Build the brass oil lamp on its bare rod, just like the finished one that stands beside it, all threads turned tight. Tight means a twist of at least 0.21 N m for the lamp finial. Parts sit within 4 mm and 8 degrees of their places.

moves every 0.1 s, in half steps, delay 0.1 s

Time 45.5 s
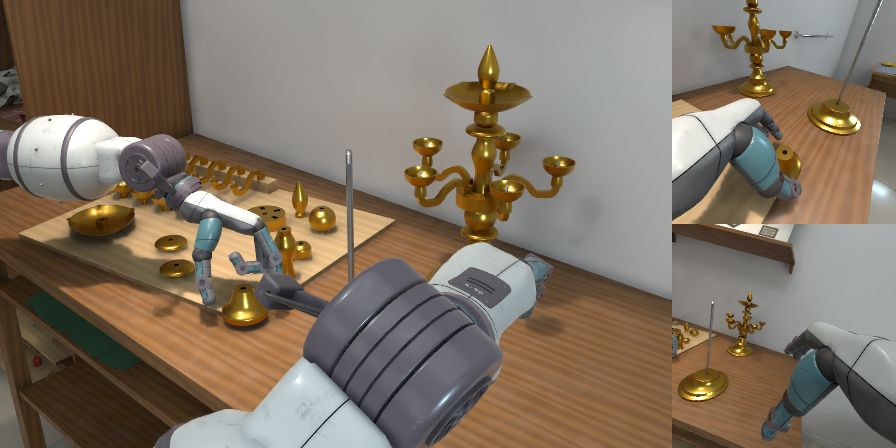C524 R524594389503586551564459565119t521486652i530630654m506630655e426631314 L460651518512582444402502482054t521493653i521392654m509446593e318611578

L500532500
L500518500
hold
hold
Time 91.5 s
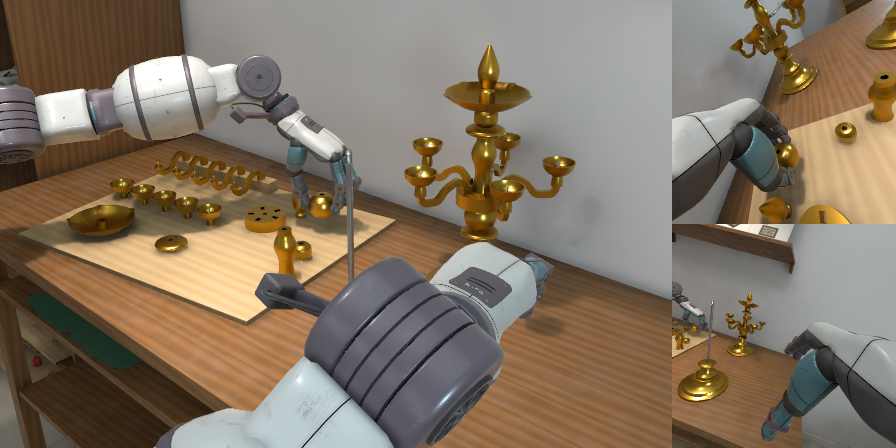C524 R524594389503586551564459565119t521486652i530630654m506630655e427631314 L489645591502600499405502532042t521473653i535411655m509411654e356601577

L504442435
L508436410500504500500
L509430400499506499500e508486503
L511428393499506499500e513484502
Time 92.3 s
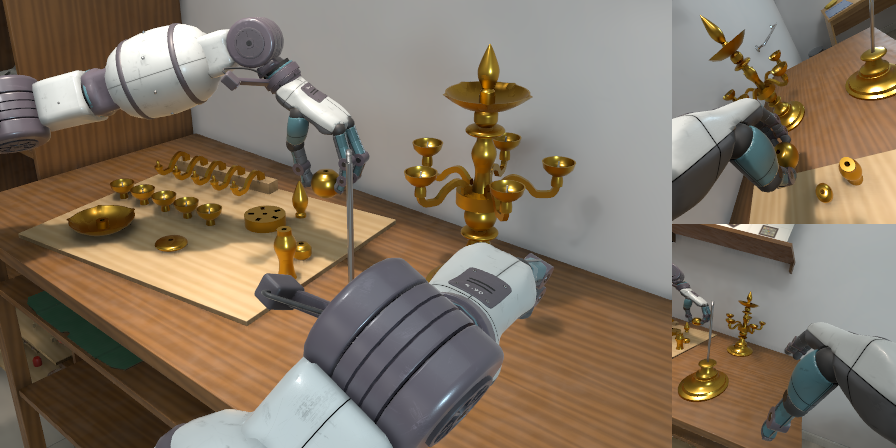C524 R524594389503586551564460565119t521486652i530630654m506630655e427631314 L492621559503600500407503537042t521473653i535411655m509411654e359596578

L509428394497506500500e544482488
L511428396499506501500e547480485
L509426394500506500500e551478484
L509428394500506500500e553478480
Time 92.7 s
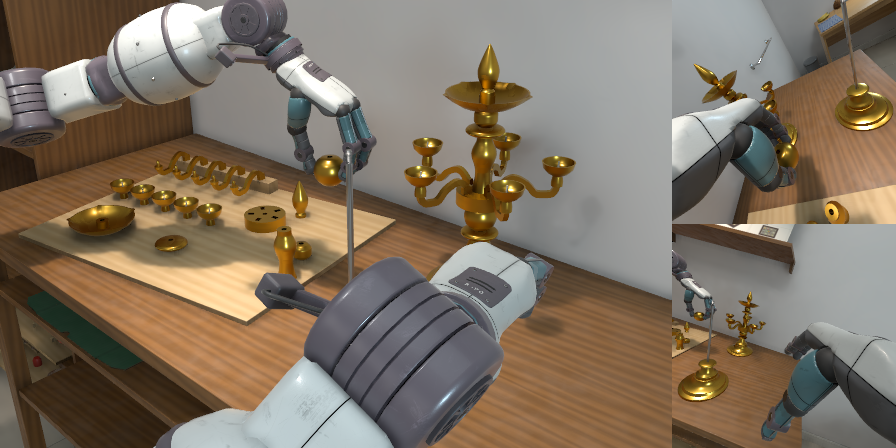C524 R524594389503586551564459565119t521486652i530630654m506630655e427631314 L495607538504600499409504541042t521473653i535411655m509411654e367593575

L509428394499506499500e554476479
L511426396499506499500
L508430395t504475494i497514497
L509428394499506499500
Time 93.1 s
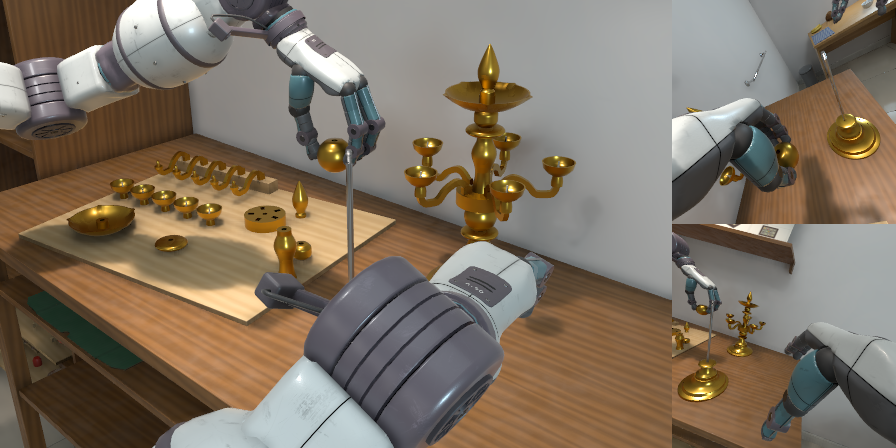C524 R524594389503586551564459565119t521486652i530630654m506630655e426631314 L497593517504600499411504544042t521473653i535411655m509411654e379588571

L509426394499506499500
L509428397500506500500
L509426397500506500500
L509428397499506499500
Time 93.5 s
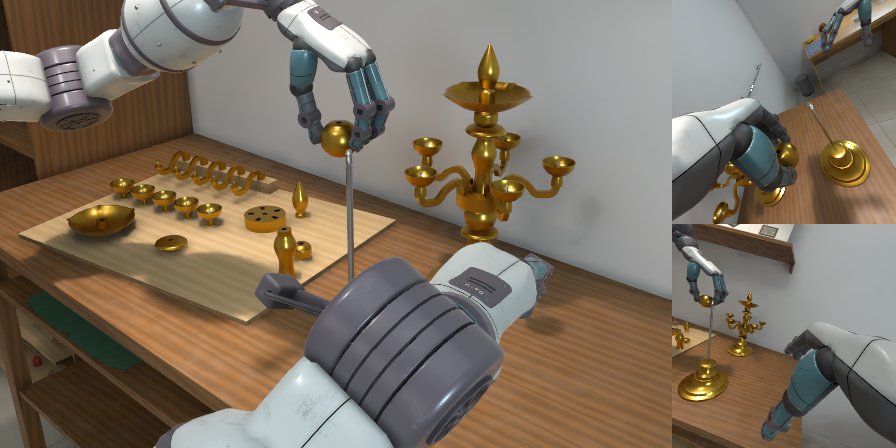C524 R524594389503586551564460565119t521486652i530630654m506630655e427631314 L499579496505600499412505548042t522473653i533411655m509411654e392581564

L508432398500506497500e562454455
L506444414e552458462
L506462434e539470468
L504494463499502499500t501475494e517496481
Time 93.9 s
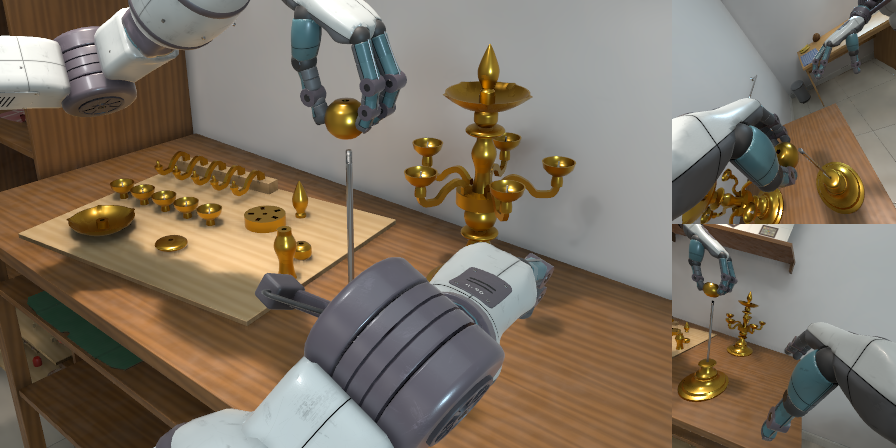C524 R524594389503586551564459565119t521486652i530630654m506630655e427631314 L501566476505600499414505551042t522473653i533411655m509411654e405573555

L500514486e502510493
L499522499e496516501
L499512501
hold
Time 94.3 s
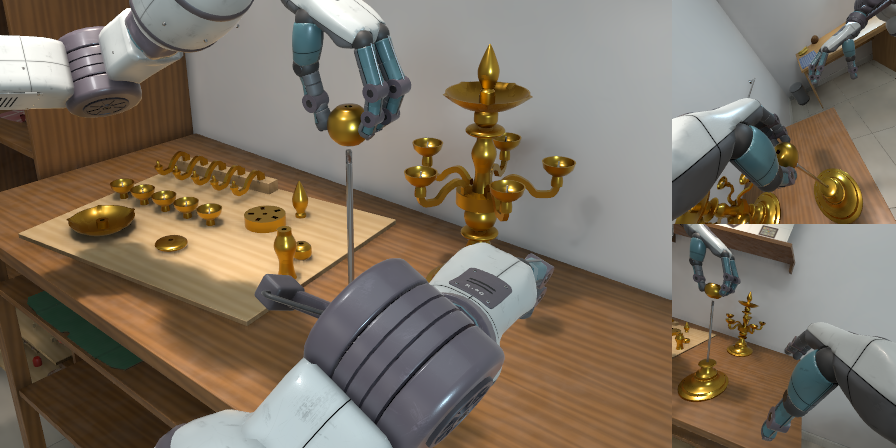C524 R524594389503586551564459565119t521486652i530630654m506630655e426631314 L502568471506600499414506552042t522473653i533411655m509411654e406573553

hold
hold
hold
hold
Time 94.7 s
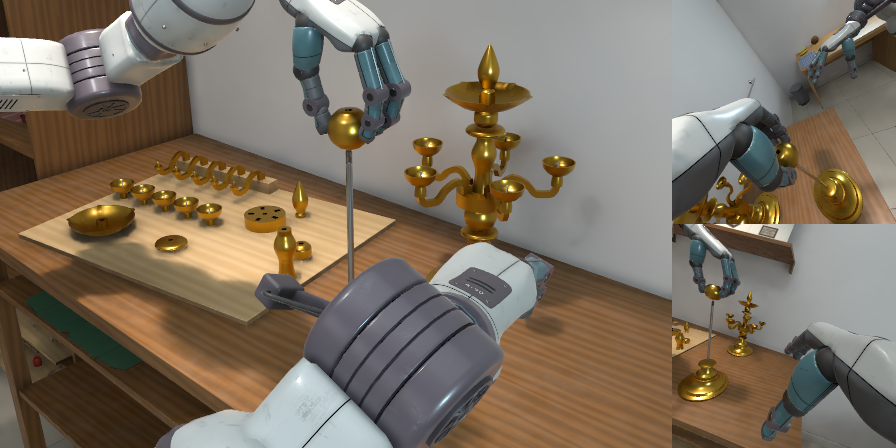C524 R524594389503586551564459565119t521486652i530630654m506630655e427631314 L502569471506600499415506552042t522473653i533411655m509411654e406574553

hold
L497498500
L496500498
hold
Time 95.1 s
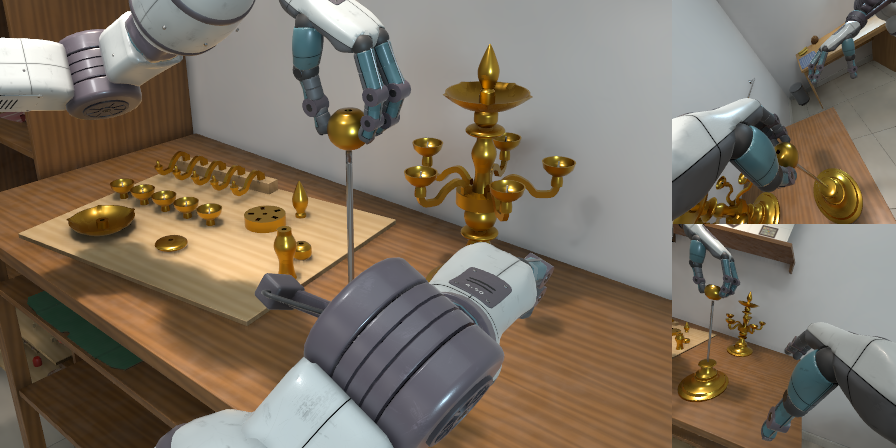C524 R524594389503586551564459565119t521486652i530630654m506630655e427631314 L502569471506600499415506552042t522473653i533411655m509411654e406574553

hold
L499500501
L499504501
L500508500
L500506500
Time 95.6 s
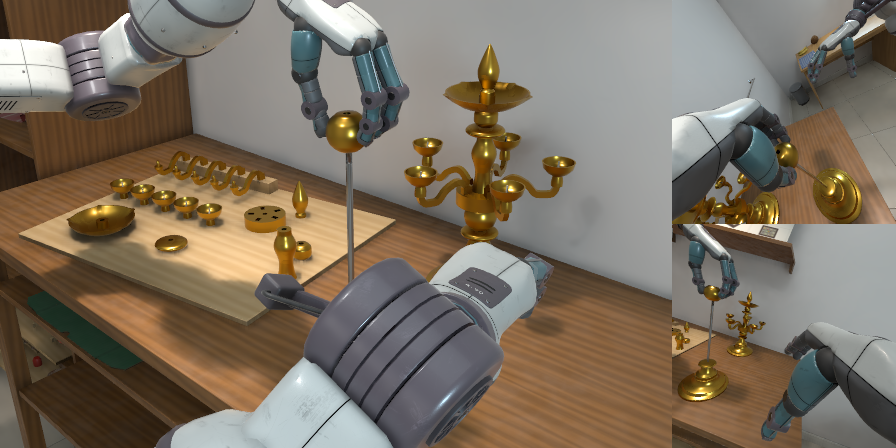C524 R524594389503586551564459565119t521486652i530630654m506630655e427631314 L501570471506600499415506552042t522473653i533411655m509411654e406575553

hold
hold
hold
hold
L500506500
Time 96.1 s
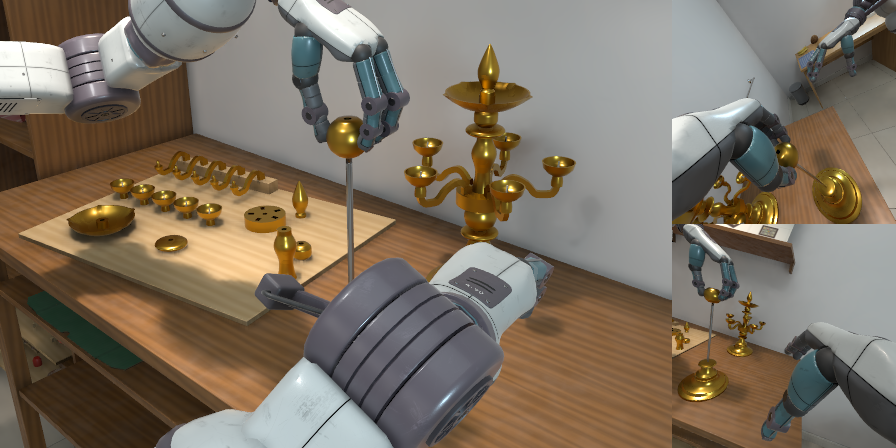C524 R524594389503586551564459565119t521486652i530630654m506630655e427631314 L501571471506600499415506552042t522473653i533411655m509411654e405576553

L500518500499500499500
L500536503491500505500
L501544504481500515500
L504556507473502523500
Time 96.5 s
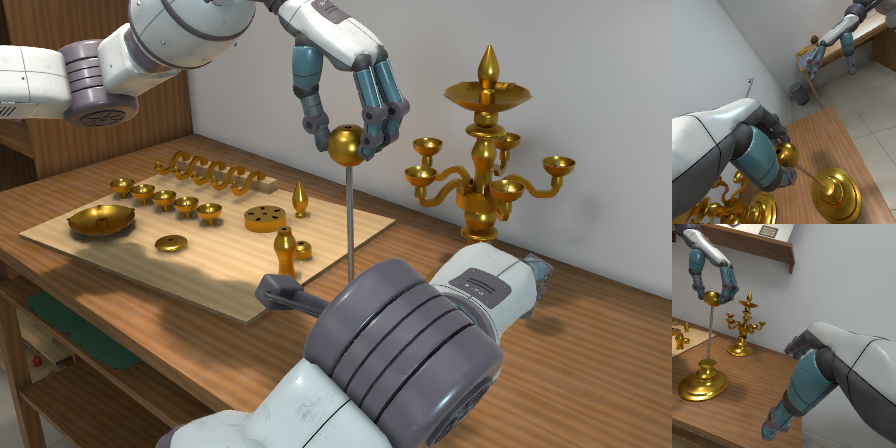C524 R524594389503586551564459565119t521486652i530630654m506630655e427631314 L502574471506600497415507552042t521473653i533411655m509411654e404578553

L507554507470502526500
L507552507468502528500
L506556506470502526500
L503568503478502518500
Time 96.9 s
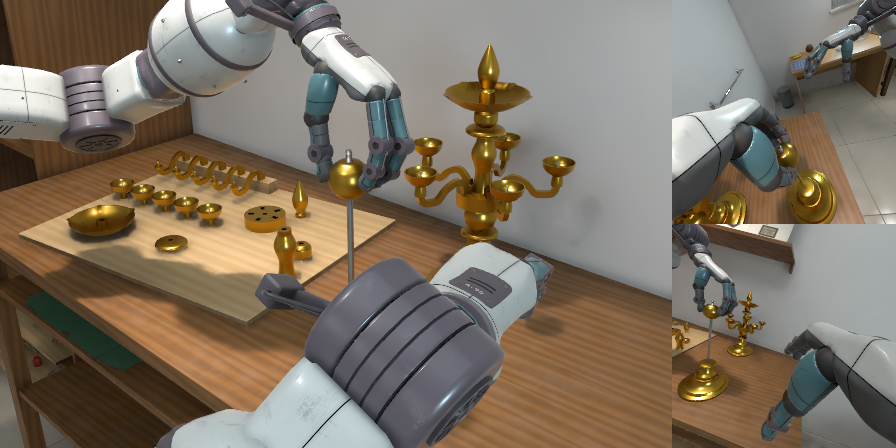C524 R524594389503586551564459565119t521486652i530630654m506630655e427631314 L502586472489597477414502552042t521473653i533411655m509411654e403589551

L501582501490500510500
L500592500e475546497
L497594500e473544498
L497594500e472544497
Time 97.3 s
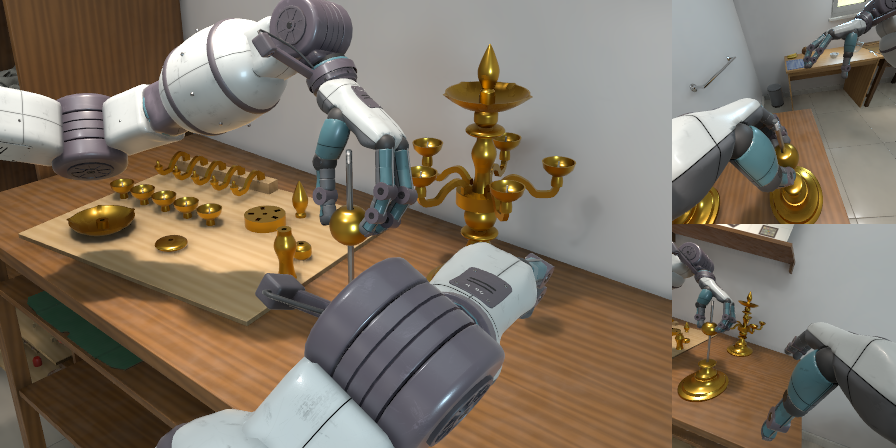C524 R524594389503586551564459565119t521486652i530630654m506630655e427631314 L502602472480593468415500552041t520473653i533412655m509411654e399599549

L497596500e475546494
L500590500e476542492
L500574500e482536493
L499548499e487522495
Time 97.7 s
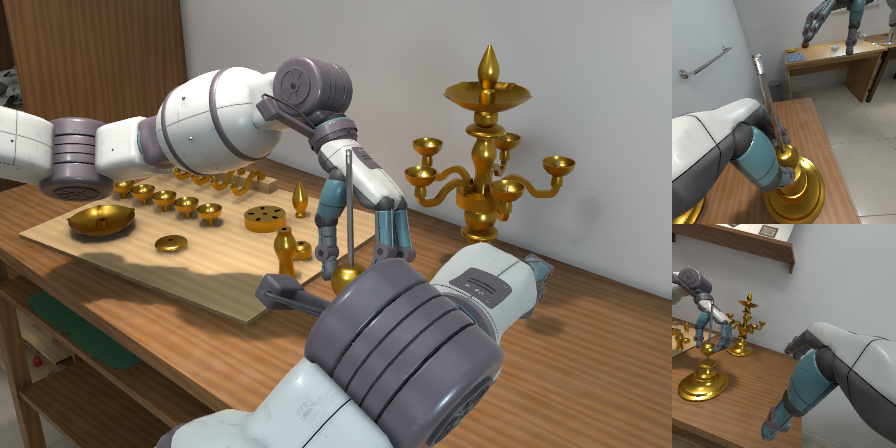C524 R524594389503586551564459565119t521486652i530630654m506630655e426631314 L502621472480593468415500552041t519473653i533412655m509411654e394608548

L497530500t503482496i500509498m500508498
L500510500t501494499i500503499m500503499
Lt499500500i499500500m500499500
L499508499t499501500i499499500
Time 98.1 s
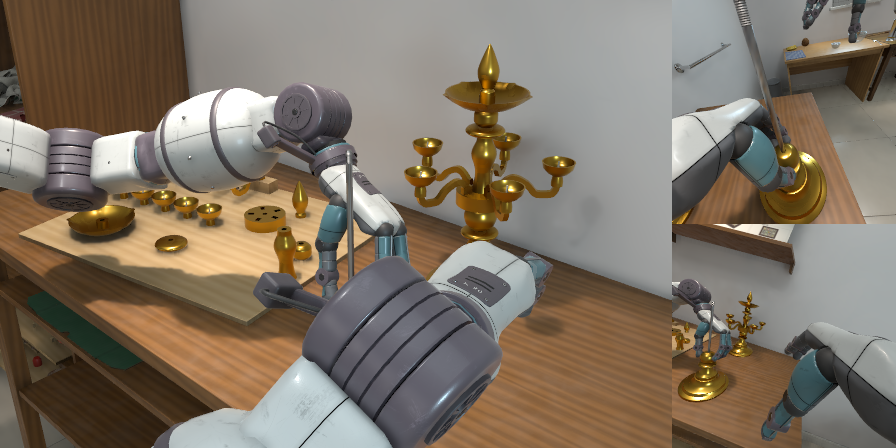C524 R524594389503586551564459565119t521486652i530630654m506630655e427631314 L502628472481593468415500552041t520473653i534412655m509411654e392611547

Lm500499500
Lt500501500i500499500m500499500
Lt500502500i500498500m500497500
Lt501506500i500493500m500493500
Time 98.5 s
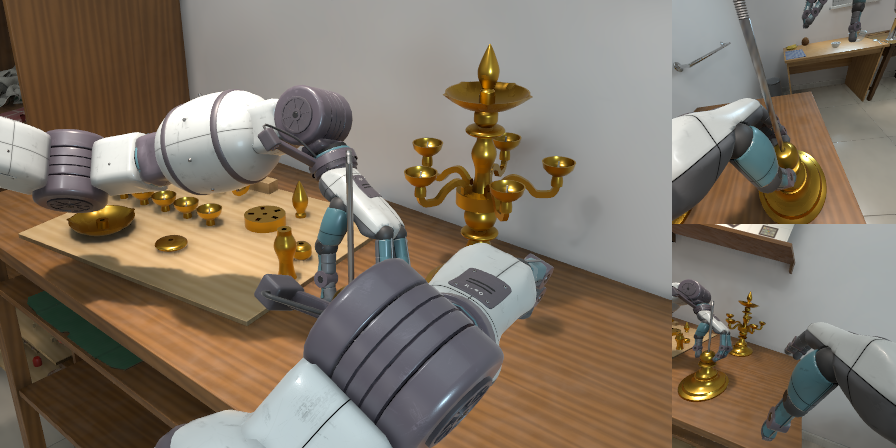C524 R524594389503586551564459565119t521486652i530630654m506630655e427631314 L502629472480593468415500552046t520476653i533410655m509410654e392611547

Lt501509500i500489500m500491501
Lt501506500i500493500m500494501
Lt501503500
hold
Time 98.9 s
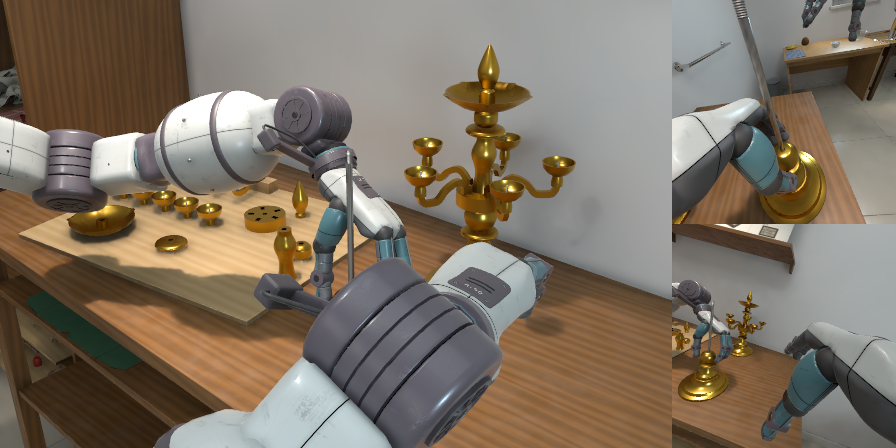C524 R524594389503586551564459565119t521486652i530630654m506630655e427631314 L502629472480593468415500552062t520483653i533400655m509401655e392611547

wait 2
L508492514
L518482530t500501500i500499500m500498500
L533466560t500505500i500496500m500495500
L539454581501500499500t500508500i500492500m500492500
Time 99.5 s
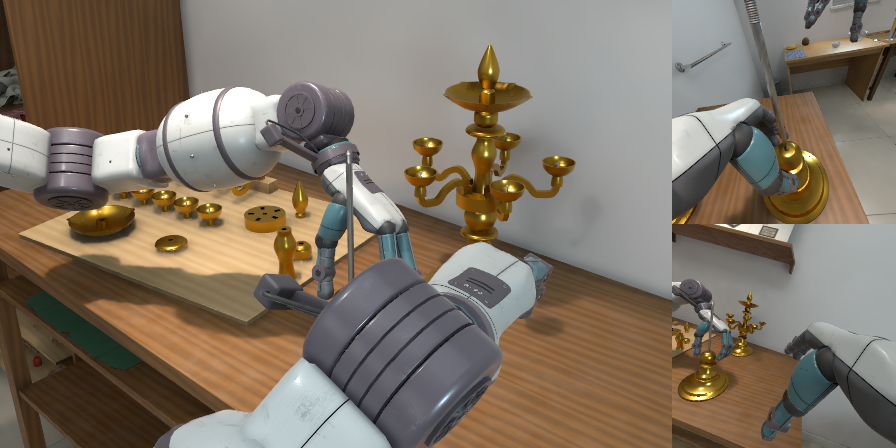C524 R524594389503586551564459565119t521486652i530630654m506630655e427631314 L503627474480593468415500552063t521484653i533400655m509401655e393610547

L529448594504500496500t500510500i500490500m500490500
L506454596507500496500t500511500i500489500m500489500
L470468601509500495500t501509500m500492500
L440476610510500493500m500495500e431486569
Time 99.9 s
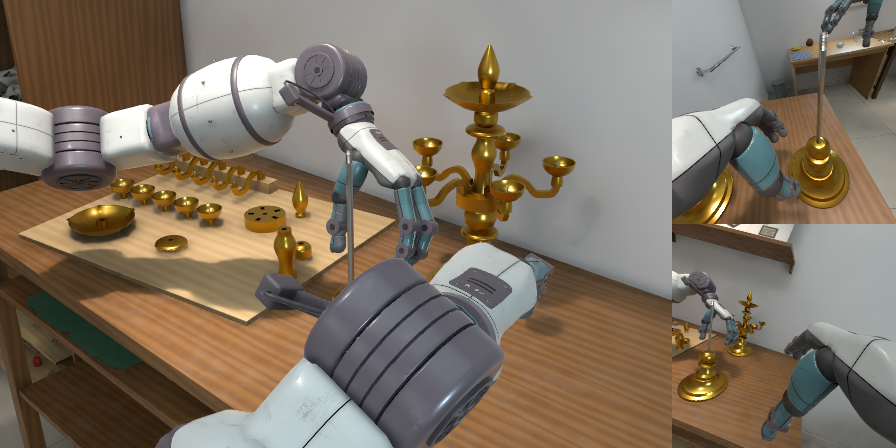C524 R524594389503586551564459565119t521486652i530630654m506630655e427631314 L509618492482594470415500552084t521494653i533389655m509390655e394603552

L418490614510500493500i500498500e409494576
L413494614510500493500t500501500e402496571
L418508614509500495500e402502563
L427518617509500495500
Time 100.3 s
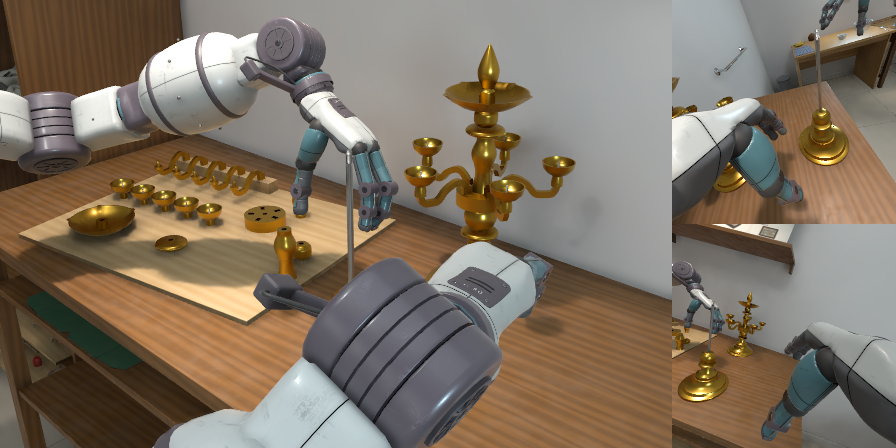C524 R524594389503586551564459565119t521486652i530630654m506630655e426631314 L494615514487596477415501552094t522499653i533385655m509385655e377601566

L437526622510500496500
L442530625510500496500
L448534628509500495500
L451538628510500493500
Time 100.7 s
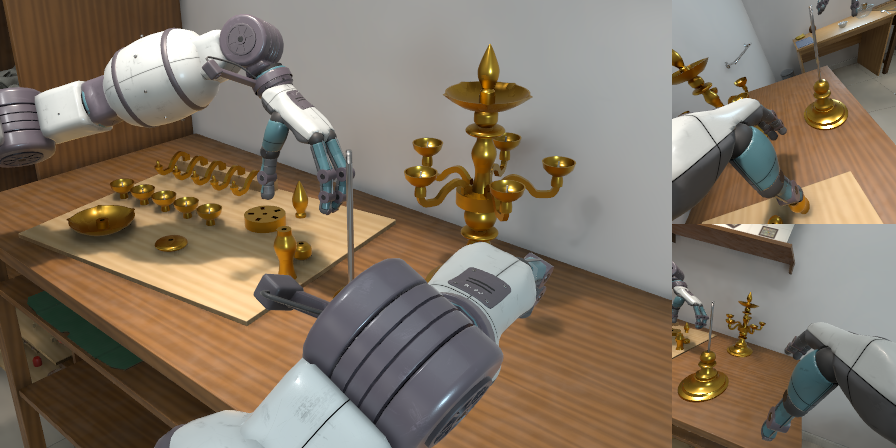C524 R524594389503586551564459565119t521486652i530630654m506630655e427631314 L481619539491598483414502552094t521500653i533385655m509385655e359601575

L456540628510500493500e433492525
L460544626511500495500e440490521
L462544628511498495500e449490516
L460544626510498493500e453494512
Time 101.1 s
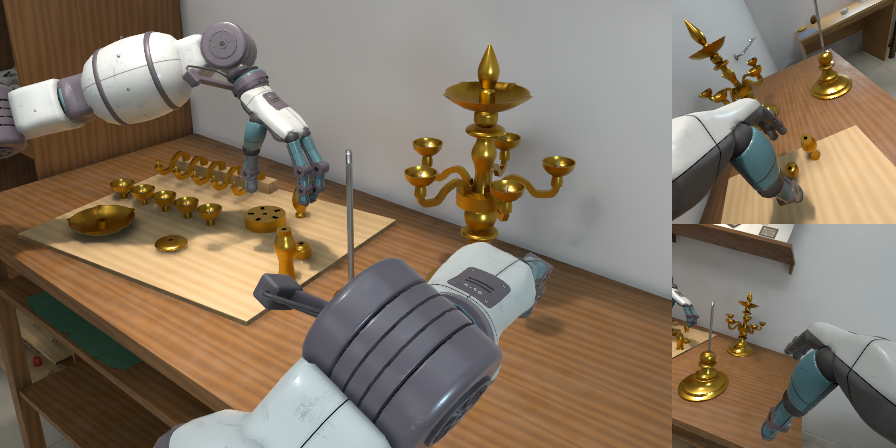C524 R524594389503586551564459565119t521486652i530630654m506630655e427631314 L472627565496599489415502552094t521500653i533385655m509385655e345600580

L460544626510500493500e457494510
L462548619510500496500
L470556596509500497500
L482562565506500497500
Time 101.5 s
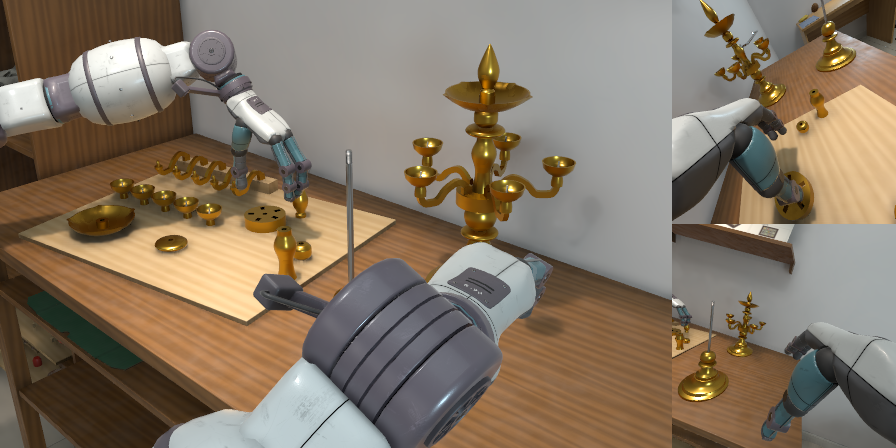C524 R524594389503586551564459565119t521486652i530630654m506630655e426631314 L464636590501600496414503552094t521500653i533385655m509385655e336600582

L491560531
L498548510
L501526499
hold
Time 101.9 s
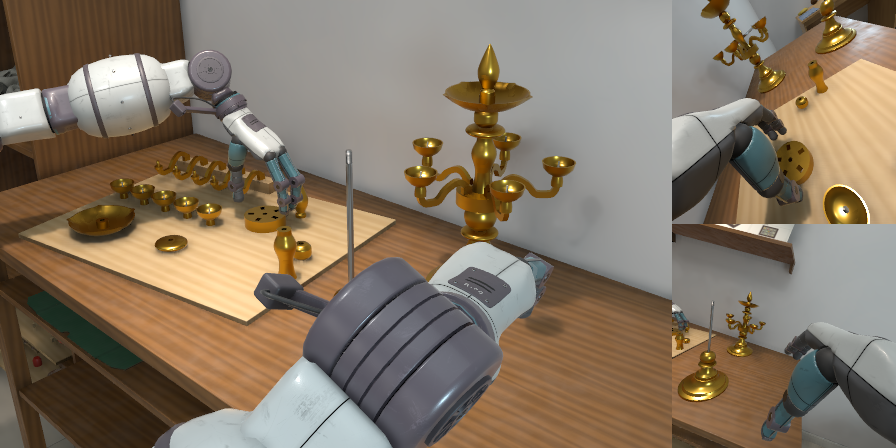C524 R524594389503586551564459565119t521486652i530630654m506630655e426631314 L461648599502600498415503552094t521500653i533385655m509385655e335603581

hold
hold
L499514499501498499500t500498500i500501500m500501500
L500526497t500499500i500499500m500500499
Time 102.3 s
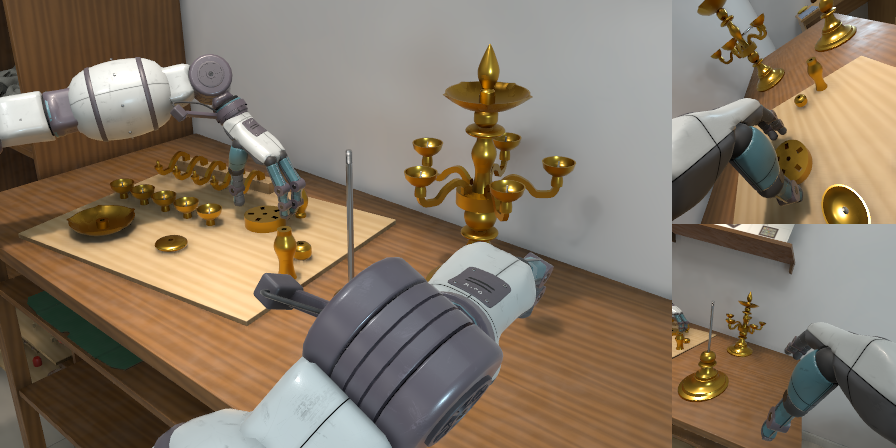C524 R524594389503586551564459565119t521486652i530630654m506630655e426631314 L461649599502600498415503552094t521500653i533385655m509385655e335603581

L500534497t500492501i500503500m500504500
L501526499t500499500i501500500m500501500
L500518500t500499500m500501500
Lt500491500i500504500m500505500
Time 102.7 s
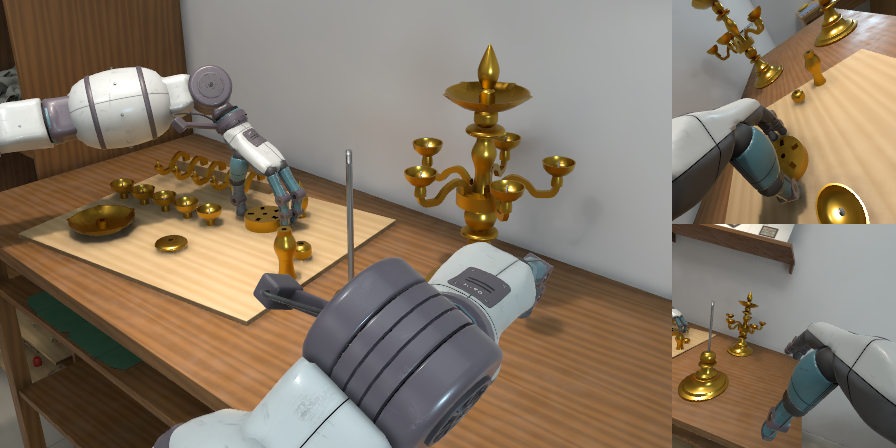C524 R524594389503586551564459565119t521486652i530630654m506630655e426631314 L461654598502600499414503551088t522495654i533386655m509387654e334605580

Lt500501500i500501500m500501500
Lt500498500i500503500m500503500
Lt500498500i500504500m500505500
Lt500498500i500504500m500505500
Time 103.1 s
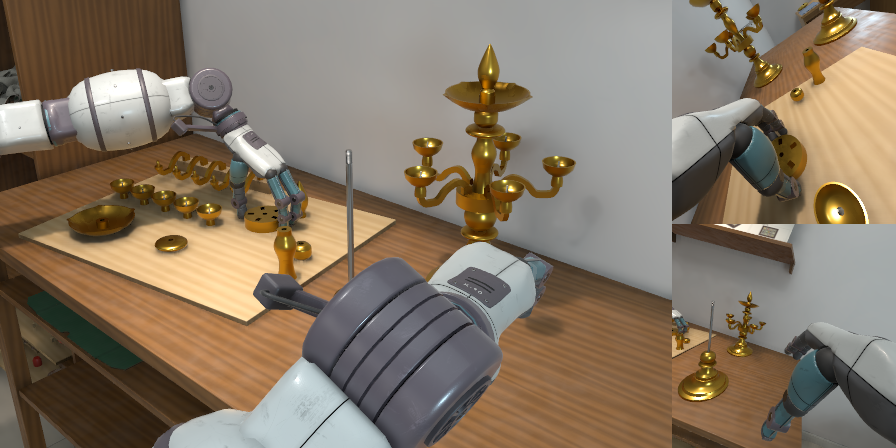C524 R524594389503586551564459565119t521486652i530630654m506630655e426631314 L461655598502600499414503551084t521494654i534388655m509390654e334606579

Lt500497500i500504500m500505500
Lt500497500i500504500m499500500
Li500504500m500499500
Lt500497500i500504500m500499500
Lt500496500i500504500
Li500499500
